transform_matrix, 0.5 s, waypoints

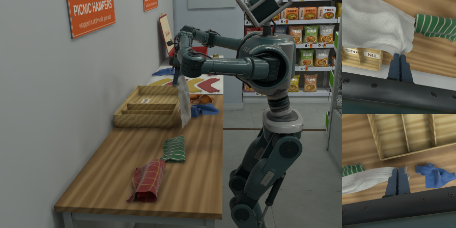R 447 -130 275, 25 1 -97, 0 -100 -1, 2. L 447 43 272, 26 0 -97, 0 100 0, 2. Base. Camera 226 1697 706, 14 -93 -34, -99 -13 -4
right matrix: 0.967 -0.004 0.254 0.447 -0.006 -1.000 0.008 -0.130 0.254 -0.009 -0.967 0.275; gripper: 0.002
left matrix: -0.967 0.000 0.255 0.447 0.000 1.000 0.000 0.043 -0.255 0.000 -0.967 0.272; gripper: 0.002
base: 0.000 0.000 0.000

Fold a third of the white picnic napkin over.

right matrix: 0.978 -0.004 0.210 0.451 -0.005 -1.000 0.008 -0.135 0.210 -0.009 -0.978 0.239; gripper: 0.000
left matrix: -0.978 0.007 0.208 0.451 0.008 1.000 0.001 0.038 -0.208 0.003 -0.978 0.235; gripper: 0.005
